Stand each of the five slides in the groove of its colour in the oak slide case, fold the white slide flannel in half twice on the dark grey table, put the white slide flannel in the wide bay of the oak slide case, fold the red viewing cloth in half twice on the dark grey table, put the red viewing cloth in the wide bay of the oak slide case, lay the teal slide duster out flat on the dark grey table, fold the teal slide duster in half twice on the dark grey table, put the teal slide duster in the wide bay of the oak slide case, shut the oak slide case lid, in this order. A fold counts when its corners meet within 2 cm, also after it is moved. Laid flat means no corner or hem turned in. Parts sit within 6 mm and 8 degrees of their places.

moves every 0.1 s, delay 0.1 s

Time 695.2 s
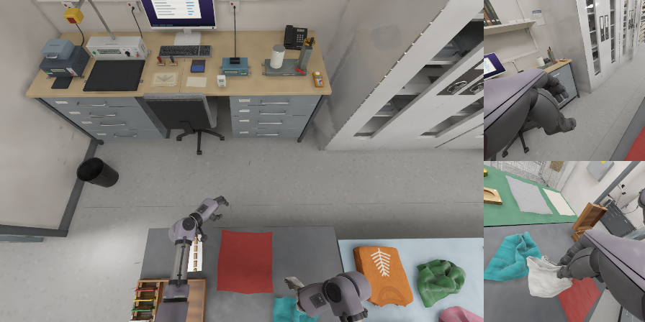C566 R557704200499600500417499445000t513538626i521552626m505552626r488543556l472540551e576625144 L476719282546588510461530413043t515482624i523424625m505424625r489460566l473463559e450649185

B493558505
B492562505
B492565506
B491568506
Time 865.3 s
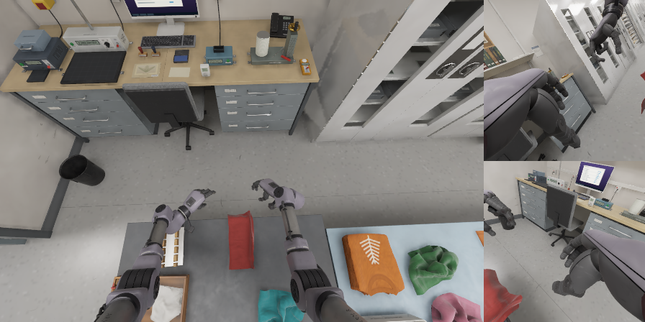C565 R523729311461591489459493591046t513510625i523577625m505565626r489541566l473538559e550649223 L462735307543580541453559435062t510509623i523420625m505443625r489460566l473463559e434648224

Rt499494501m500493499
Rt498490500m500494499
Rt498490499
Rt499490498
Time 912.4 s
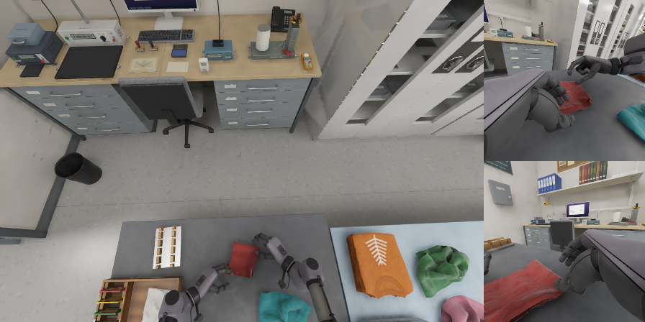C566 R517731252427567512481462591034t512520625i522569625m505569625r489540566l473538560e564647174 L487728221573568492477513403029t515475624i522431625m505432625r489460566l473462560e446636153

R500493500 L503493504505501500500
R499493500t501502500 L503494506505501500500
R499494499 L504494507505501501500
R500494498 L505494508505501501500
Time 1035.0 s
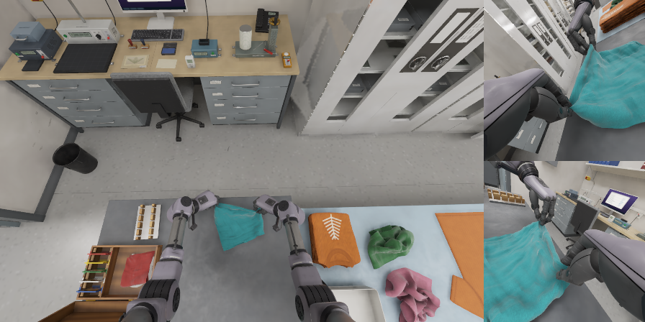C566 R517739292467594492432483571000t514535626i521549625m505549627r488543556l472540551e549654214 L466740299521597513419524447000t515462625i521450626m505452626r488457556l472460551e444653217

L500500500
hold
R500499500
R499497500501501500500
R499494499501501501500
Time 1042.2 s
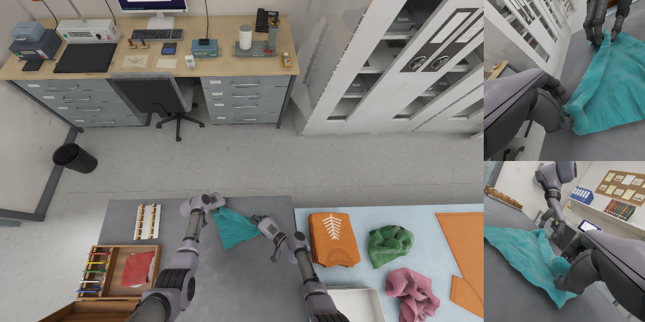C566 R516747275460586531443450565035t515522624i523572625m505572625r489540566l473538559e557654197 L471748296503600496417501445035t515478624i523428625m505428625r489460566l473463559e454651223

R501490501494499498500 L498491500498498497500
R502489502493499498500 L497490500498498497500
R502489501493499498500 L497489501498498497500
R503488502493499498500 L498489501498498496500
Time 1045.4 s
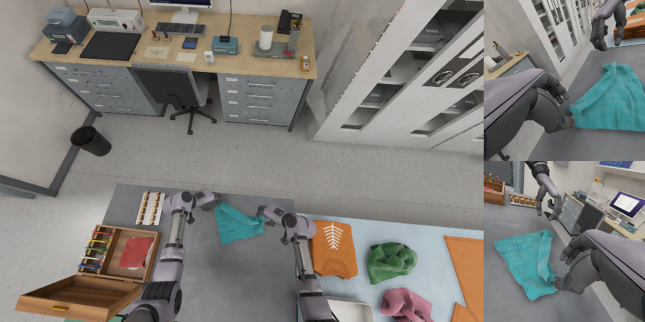C566 R525730279471595491433486573035t515522624i523572625m505572625r489540566l473538559e551653195 L465731294523597488426509433035t515478624i523428625m505428625r489460566l473463559e445653216

B495477538
B497489519
hold
hold
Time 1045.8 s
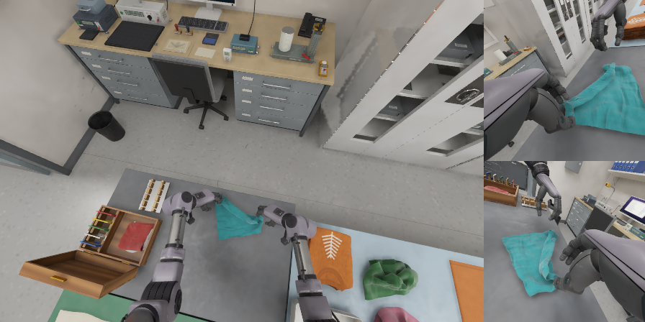C566 R523731278471595492435486574035t515522624i523572625m505572625r489540566l473538559e548653194 L463732295522597487425509435035t515478624i523428625m505428625r489460566l473463559e443653215

hold
hold
hold
R499501497500497499500 L502501495
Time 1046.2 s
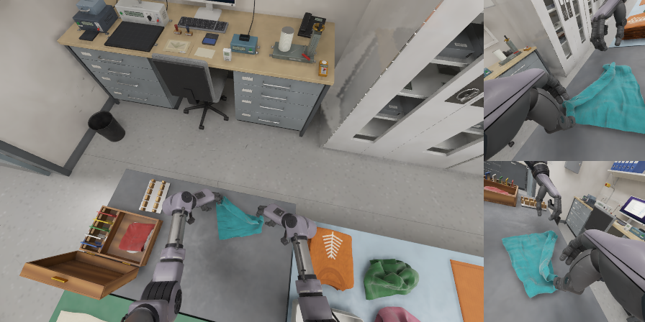C566 R523731278471595492435486574035t515522624i523572625m505572625r489540566l473538559e549653194 L463732295522597487425509435035t515478624i523428625m505428625r489460566l473463559e443653215

R498502494501495499500 L504502491
R498502492501493499500 L505503487501500501500
R498503492501492498500 L506504486
R497503492501491497500 L507504485501500501500
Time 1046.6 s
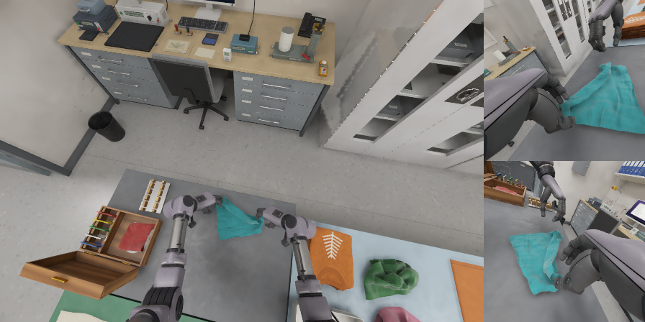C566 R522731276473596491429487569035t515522624i523572625m505572625r489540566l473538559e548653194 L464732291521597488425509435035t515478624i523428625m505428625r489460566l473463559e444654212

R496504491501491498500 L507504484
R496505491501490498500 L507505482500501501500
R496505491501490497500 L507506482501501502500
R495505492501490497500 L507506482
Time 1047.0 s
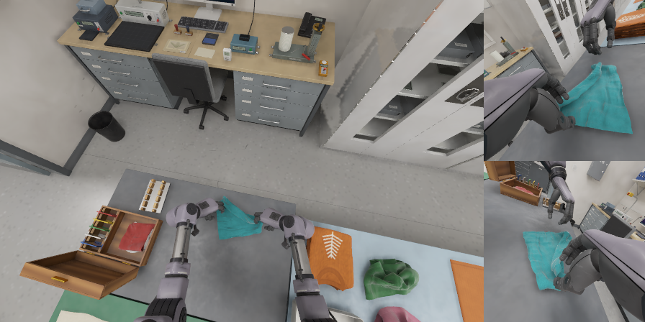C566 R521733272478597489419488558035t515522624i523572625m505572625r489540566l473538559e547653194 L467735284520597489424508436035t515478624i523428625m505428625r489460566l473463559e447654205

R495506492501489498500 L508507481
R496507493502489498500 L507507482500500501500
R496507493502490497500 L507507482501501502500
R495508494501490497500 L508508482
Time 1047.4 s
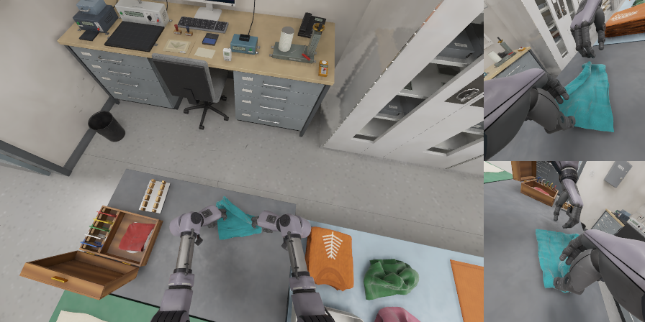C566 R519736268483598488411490544035t515522624i523572625m505572625r489540566l473538559e545653196 L470737276518598490424507436035t515478624i523428625m505428625r489460566l473463559e451654199

R494508495501489497500 L507508482501500501500
R494507496501490498500 L506508484
R494508495501491498500 L506508485501500501500
R495508497501491498500 L507508485
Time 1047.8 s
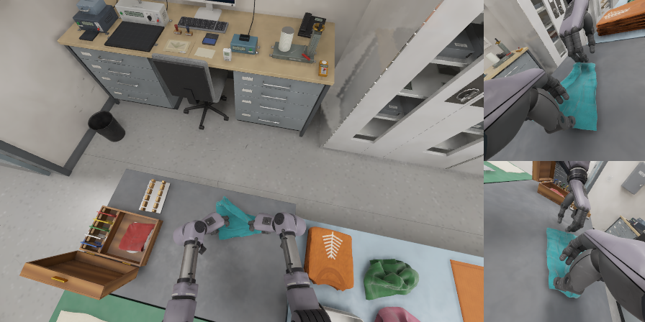C566 R517740266489599488405493530035t515522624i523572625m505572625r489540566l473538559e542653199 L473741268516598491423507436035t515478624i523428625m505428625r489460566l473463559e454653193

R496508498501492498500 L506507487500501501500
R496507497501493498500 L505506488500501501500
R496506498501494498500 L504505490
L502503494
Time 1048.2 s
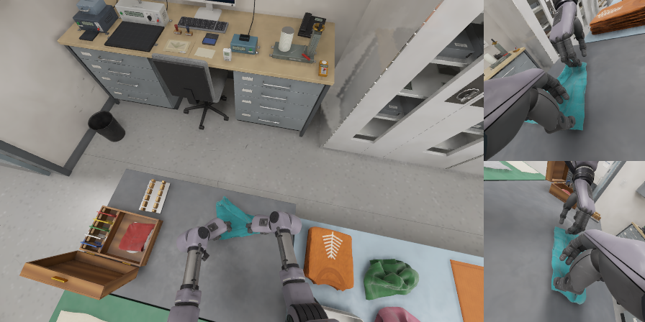C566 R515743265493599488402495518035t515522624i523572625m505572625r489540566l473538559e539653202 L476744263515599491423506437035t515478624i523428625m505428625r489460566l473463559e456652189

R499501500
hold
hold
R501504502 L500504500
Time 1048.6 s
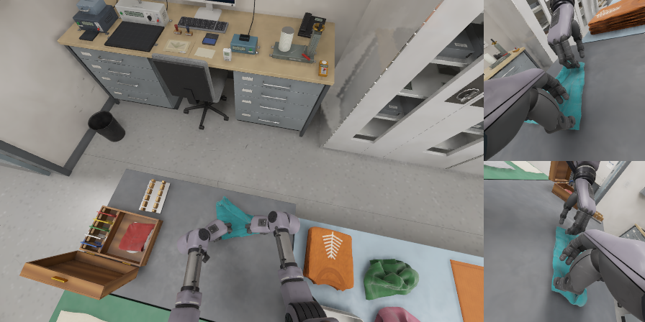C566 R514743265494599488401496517035t515522624i523572625m505572625r489540566l473538559e539653203 L476744262515599491423506437035t515478624i523428625m505428625r489460566l473463559e456652188

R501508503 L501507501
R501510504 L501509502
R501510504 L500508502
R501510504 L500509501
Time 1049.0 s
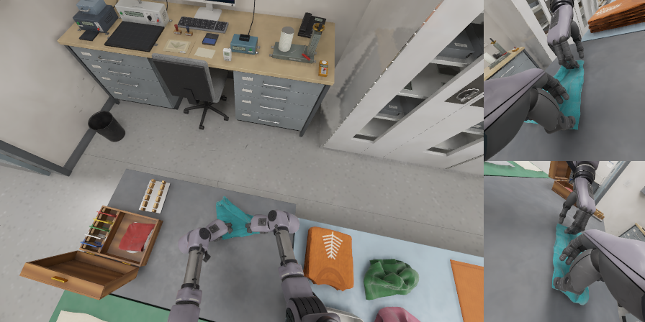C566 R515747266494599488401496517035t515522624i523572625m505572625r489540566l473538559e539653206 L476747262515599491423506437035t515478624i523428625m505428625r489460566l473463559e456652190

R501509504 L501508500
R500507502 L501507500
R500506501 L500505500
R500505500 L500505500
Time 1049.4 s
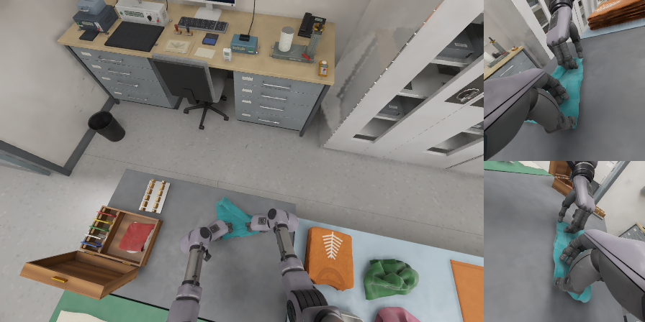C566 R515751267494599488402496517035t515522624i523572625m505572625r489540566l473538559e540653210 L476751263515599491423506437035t515478624i523428625m505428625r489460566l473463559e455653193

R500504500 L500504500
hold
hold
R500502499500499500500 L500502499
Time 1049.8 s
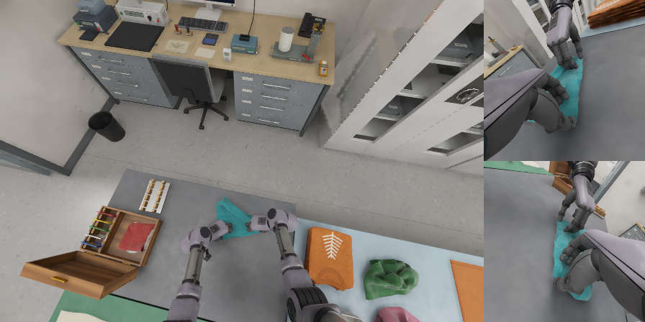C566 R515752267494599488401496517035t515522624i523572625m505572625r489540566l473538559e541653211 L476752263515599491423506437035t516478624i523428625m505428625r489460566l473463559e455653194

hold
R500501499500500500500 Lt499500500
hold
Rt499499500
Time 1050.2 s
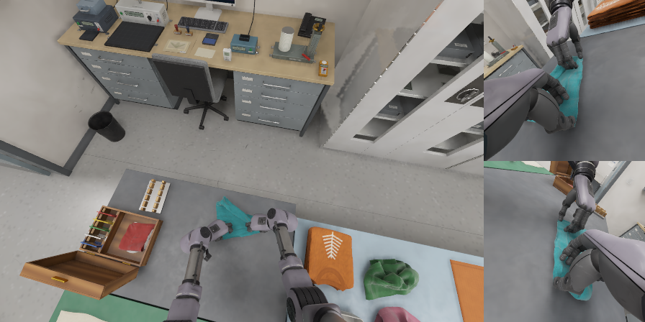C566 R515752267495599488401497516035t516522624i523572625m505572625r489540566l473538559e541653212 L476752263514599491423506437035t516478624i523428625m505428625r489460566l473463559e455653194

Rt499501500i500499500m500499500 L500502500501500500500t499499500i500501500m500502500
R499501499t499505500i500496500m500495500 L501502500t499496500i500504500m500505500
R497501500500500501500 L502502501i500504500m500505500
R496502500i500496500m500495500 L503502502i500504500m500505500
R496502500t500504500i500496500m500495500 L503502502501500499500t500497500i500504500m500505500
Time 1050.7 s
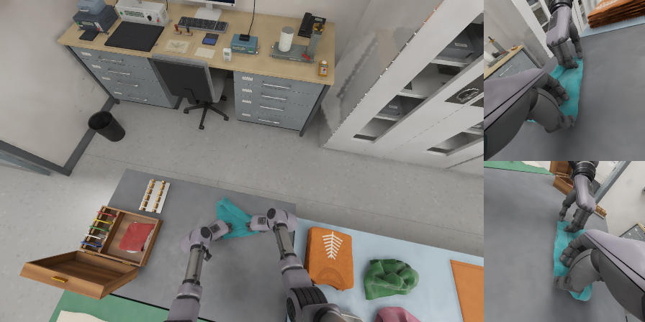C566 R515752267494599488401496516028t515525624i522569625m505568625r489540566l473538559e540653212 L476752263514599492423506437029t515476624i522431625m505432625r489460566l473463559e455653194

R497501499500500502500t500504500i500496500m500495500 L503502501501500498500t500497500i500504500m500505500
R496501499501500503500t500504500i500496500m500495500 L503502501501500498500t500497500i500505500m500505500
R497502500501500503500t500504500i500496500m500495500 L503502501502500498500t499497500i500505500m500505500
R497502500500500503500t500504500i500495500m500495500 L503502501502500497500t499497500i500505500m500505500
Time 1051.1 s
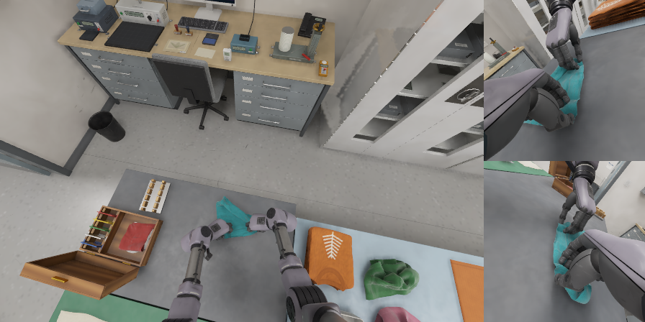C566 R513752268492599489401494516019t515529624i522564625m505562625r489540566l473538559e540653212 L478752264515599492423507437020t516473624i522436625m505438625r489460566l473463559e455653195

R497502500500500503500t499504500i500495500m500495500 L502502500502500497500t499497500i500505500m500505500
R497502499501500503500t499504500i500495500m500495500 L502502501502500497500t499497501i500505500m500505500
R497502499501500504500t499503500i500495500m500495500 L502502501503500497500t499497501i500505500m500505500
R498502499500500504500t500503500i500495500m500495500 L502502501503500497500t499497501i500505500m500505500
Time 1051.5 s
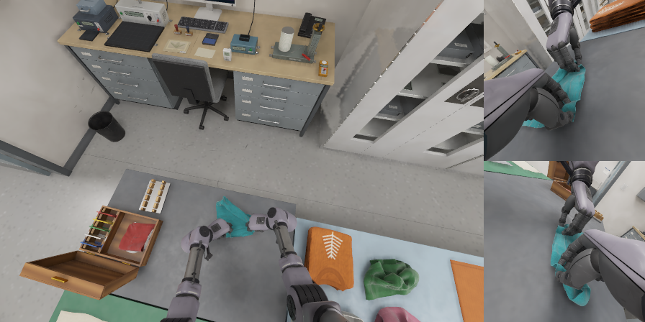C566 R512752268489599490402491516008t515534624i521558625m505556625r489540566l473538559e541653213 L479751265519598495423512437009t516468624i521442625m505444626r489460566l473463559e454653195

R499501499500500503500t500503501i499495500m500495500 Lt499496500i499505500m500506500
Rt500503501i499494500m500495500 L501502499t499496500i499506500m500506500
R500502499t499504500i499494499m500495499 Lt499496500i499506499
Rt500506499i499494498m500496499 Lt500498500m500502499
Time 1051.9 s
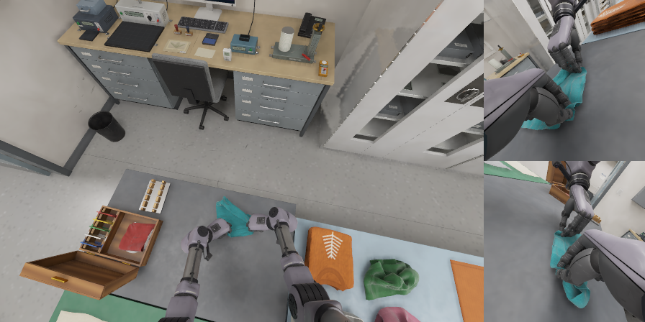C566 R511751268485598490402487516000t515538625i521553626m505551626r489540566l473538559e542653214 L479751265521598498423515437000t515464625i521447626m505450626r489460566l473463559e453653195

Rt500507498m500496498 Lt500489497i499507498m500506497r500500499l500500499
Rt501516495i499491497m500492496r500500498l500500498 Lt501480493i499511496m500511494r500500497l500500498
Rt502524490i499487495m500488493r500500497 Lt502474489i499514494m500514492l500500497
Rt502526489i499485494m500487492r500500497l500500497 Li499514494r500500497
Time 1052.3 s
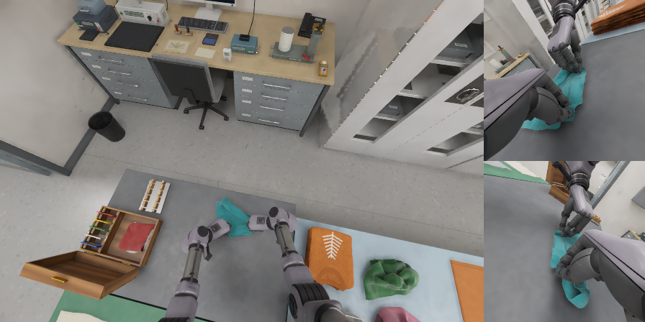C566 R511751268485598490402487516000t515538625i521552626m505550626r489540565l473538558e542653214 L479751265521598498424515437000t515464625i521449626m505451626r489460564l473463558e453653195

Rm500487493r500500497 Lr500500497l500500498
Rr500500497l500500498 Ll500500498
R500501498r500500497l500500498 L500502498r500500497l500500498
R500497498500500501500r500500497l500500498 L500497498500500499500l500499498
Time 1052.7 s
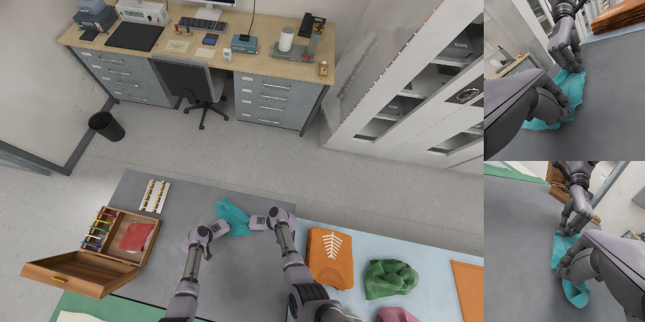C566 R511751268485598490402487516000t515539625i521551626m505549626r489540561l473538555e542653214 L479751265521598498424515437000t515463625i521449626m505451626r489460561l473463555e453653195

R501491498500501502500r500501497l500501498 L499491498500500498500r500499497l500499498
R501486499501501503500l500501498 L499486500500500498500l500499498
R501485501501501503500r500501498l500501498 L499485501500501498500l500499498
R501484502500500504500r500501499l500501498 L499484502500501497500r500499499
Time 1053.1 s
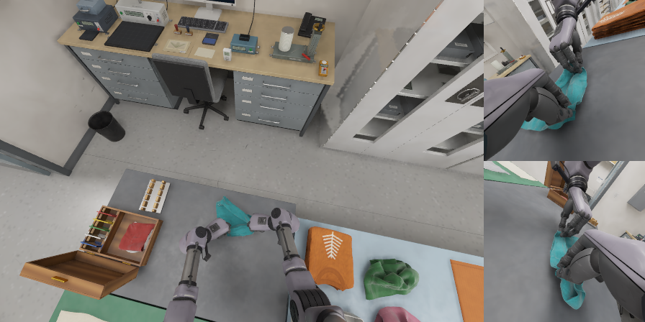C566 R511747268482598491403483517000t515539625i521551626m505549626r488541557l473539553e543653210 L479747265524597498424517438000t515463625i521449626m505451626r488459557l473461552e453653193

R501483503501500504500r500501499 L499483505500500497500l500499499
R501482505501501504500r500502499l500501499 L499482507499500497500r500499499l500499499
R501481507500501504500 L499482508499501497500r500499499
R502481510500501504500 L499481510500501496500r500499499
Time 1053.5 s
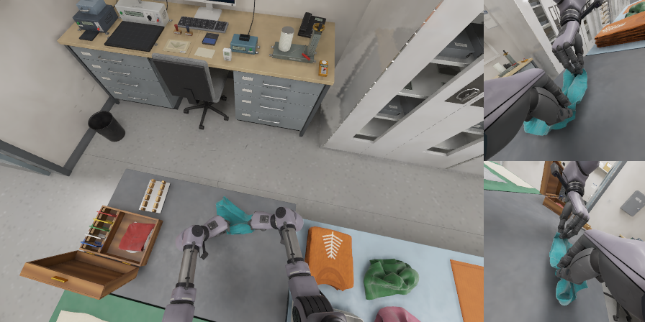C566 R512739270476597492404478518000t515539625i521551626m505549626r488543556l472540551e544654206 L479739267528596497424520438000t515463625i521449626m505451626r488458556l472460551e453653190

R502481511501501505500 L499480512500500496500
R502480512501501505500 L499480513500500496500
R502479513501501505500 L500480515500501496500
R502479514501501505500 L500479515500501497500
